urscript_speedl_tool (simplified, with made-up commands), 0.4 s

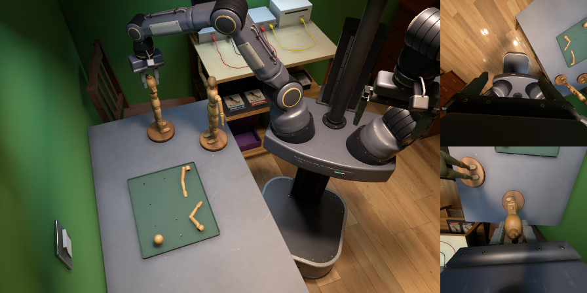R -261 813 983, 0 100 0, -89 -1 -46, 35. L 358 542 507, 0 100 0, -94 0 35, 110. Base. Camera 1088, 0 77 64, 100 1 0

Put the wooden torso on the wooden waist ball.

right: speedl(in_tool([-0.002, -0.003, 0.020, 0.00, 0.00, 0.00]), a=5)
right: rq_move(254)
left: speedl(in_tool([0.000, 0.000, 0.000, 0.00, 0.00, 0.00]), a=5)
left: rq_move(0)
set_base([0.000, 0.000, 0.000])
